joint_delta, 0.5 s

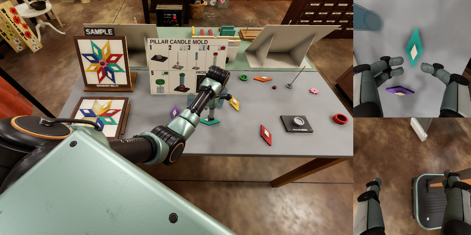R joints -41 14 72 25 -70 -107, -109 -313 630, -60 16 -78, -2 98 22, 126, tips 0 -75 146, 12 74 147, -12 74 147. L joints 34 -11 70 -9 -102 35, 594 150 920, 4 0 -100, -85 -52 -3, 31, tips 0 25 129, 12 -23 130, -12 -24 130. Torso joints 803. Base. Head 32 55. Camera 114 37 1553, 49 30 -82, 53 -85 0

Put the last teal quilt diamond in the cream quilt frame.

Ri500500500m500500500 L528497388498558497501t500500500i500500500m500500500 B500500500
